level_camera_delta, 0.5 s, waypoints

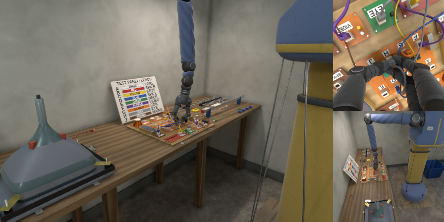R 91 464 1315, -17 98 -9, -94 -18 -27, 0, tips 0 -9 173, 15 19 179, -15 -1 173. Base. Camera 1232, 0 29 96, 100 0 0

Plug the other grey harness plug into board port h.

R501511501501500500500t500520489i500474489m500490495 B500500500
